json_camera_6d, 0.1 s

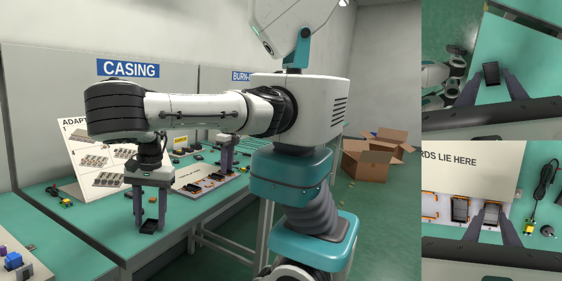R 70 129 1191, -5 97 23, 58 -16 80, 38. L -172 231 758, -5 97 23, -99 -8 14, 56. Base. Camera 1227, 5 -97 -23
{"right": {"position": [0.070, 0.129, 1.191], "rotation": [-0.812, -0.171, 0.558, 0.582, -0.160, 0.797], "gripper": 0.038}, "left": {"position": [-0.172, 0.231, 0.758], "rotation": [-0.158, 0.218, -0.963, -0.986, -0.081, 0.143], "gripper": 0.056}, "base": [0.000, 0.000, 0.000]}

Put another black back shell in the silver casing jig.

{"right": {"position": [0.070, 0.130, 1.191], "rotation": [-0.812, -0.171, 0.558, 0.582, -0.160, 0.797], "gripper": 0.051}, "left": {"position": [-0.172, 0.231, 0.758], "rotation": [-0.166, 0.217, -0.962, -0.985, -0.083, 0.152], "gripper": 0.034}, "base": [0.000, 0.000, 0.000]}
